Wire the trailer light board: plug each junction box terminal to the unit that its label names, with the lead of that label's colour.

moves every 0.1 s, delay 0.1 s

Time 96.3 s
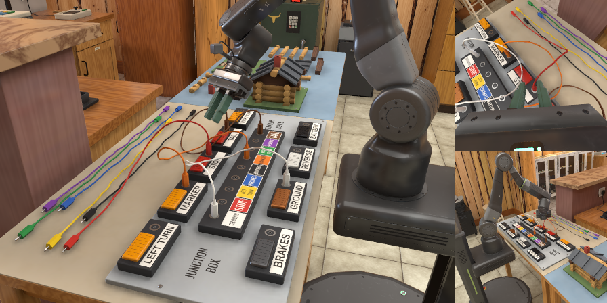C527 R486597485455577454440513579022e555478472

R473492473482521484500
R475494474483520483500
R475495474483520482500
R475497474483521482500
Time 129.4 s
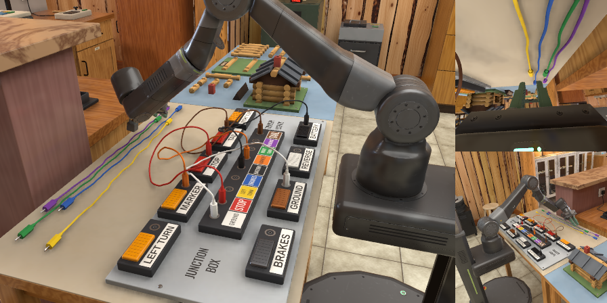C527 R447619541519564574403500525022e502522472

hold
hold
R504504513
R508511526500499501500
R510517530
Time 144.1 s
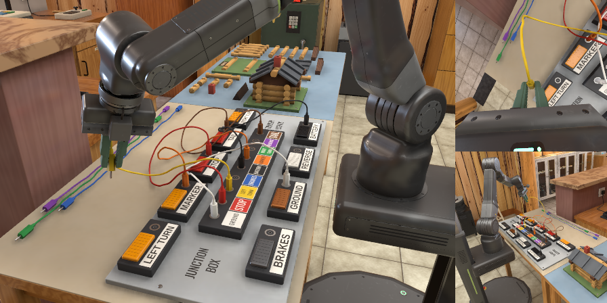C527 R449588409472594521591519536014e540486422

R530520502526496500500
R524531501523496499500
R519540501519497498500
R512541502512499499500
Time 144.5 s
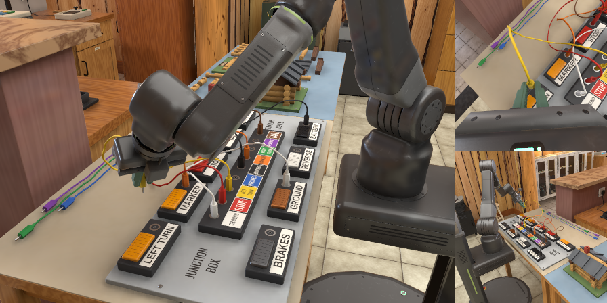C527 R462601409470578554588502547014e538493408

R507537502
R504528502
R503520501
R501510500
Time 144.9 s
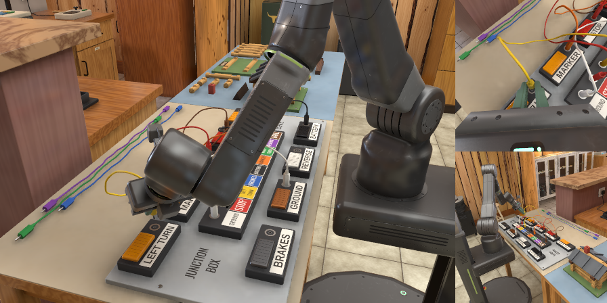C527 R464614410470576557588500547014e533499403

hold
hold
hold
hold
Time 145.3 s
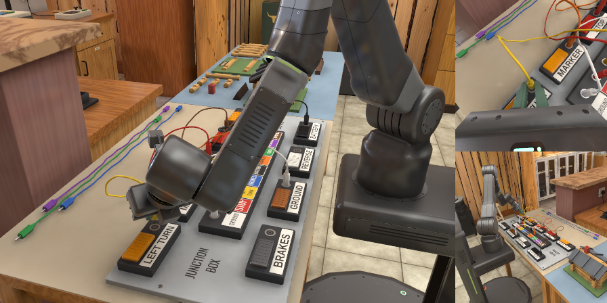C527 R463615410470576557588500547014e533500403

R501502500
R501504500
R501506500
R501506501
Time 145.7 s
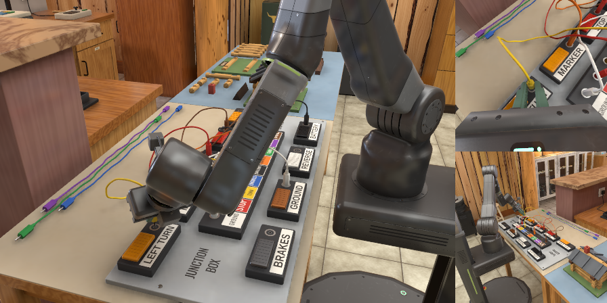C527 R463616409470576557588500547014e532501402

R501504501
R501501501
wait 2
R501505501
R501509501
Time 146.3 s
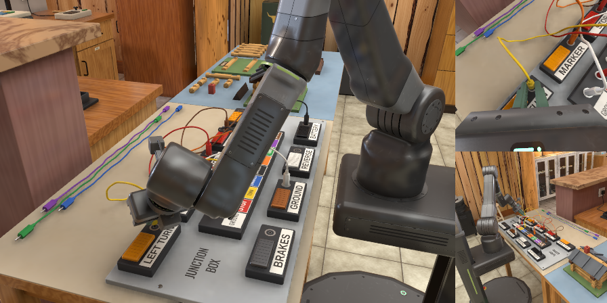C527 R463618409470576557588500547014e531502402

R501511501
R500511501
R500510501
hold
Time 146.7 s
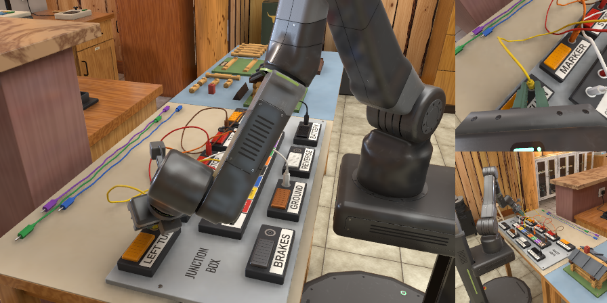C527 R463620409469575558588500547014e530504400

R500502501
R500499501
R501498501
hold
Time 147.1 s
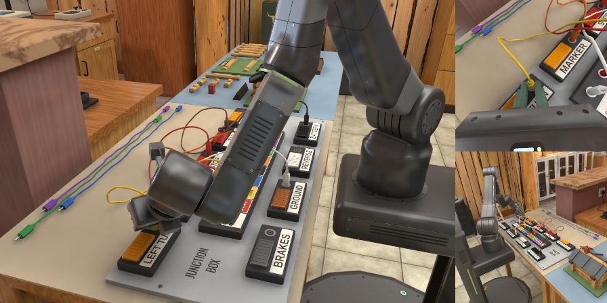C527 R463620409470576557588500547014e530503401

hold
R501498501500500500510
R501498500500500500508
hold
hold
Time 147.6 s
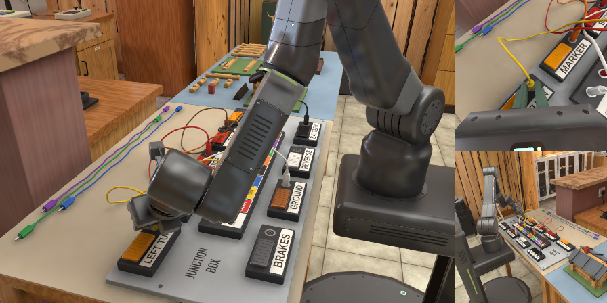C527 R463620409470576557588500547021e530503401

hold
hold
R502495499
R504487494
R506476491
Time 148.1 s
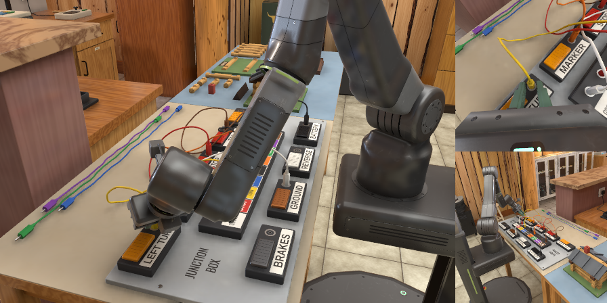C527 R464618408470576557588500547022e532501401

R506467490
R504460500501499499500
R502459517502498497500
R500465537503495493500
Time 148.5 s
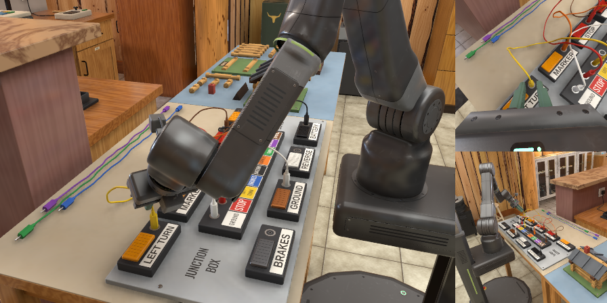C527 R466602409470576557587498548022e540493407

R497477553505490488500
R495486561508485483500
R495492564510482478500
R496494565510481476500
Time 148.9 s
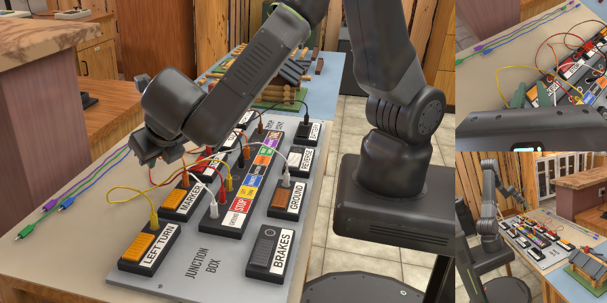C527 R463595434477576560572472563022e539487420

R496495565509480475500
R495496565508480475500
R495497564507480474500
R495498564506481474500
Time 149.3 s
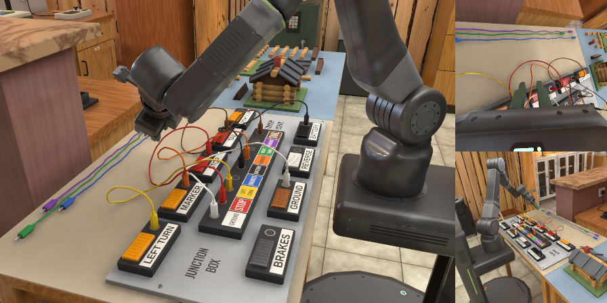C527 R461593458486576564540445574022e536487430

R495498565506481474500
R495499565505480474500
R496500565504480473500
R495500564503481473500
